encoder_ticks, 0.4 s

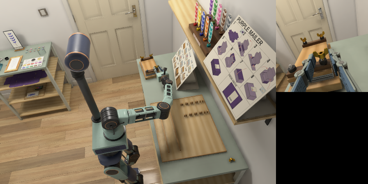R joints -5 107 80 68 1 21 74, 444 656 101, -13 98 -17, 99 12 -3, 37. Torso joints 425. Base. Camera 220 -791 1399, 1 68 -73, 98 -14 -12
1989,3263,2954,2824,2054,2287,2894,37,425,0,0,2048

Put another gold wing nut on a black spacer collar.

1983,3268,2955,2816,2055,2289,2890,24,425,0,0,2048
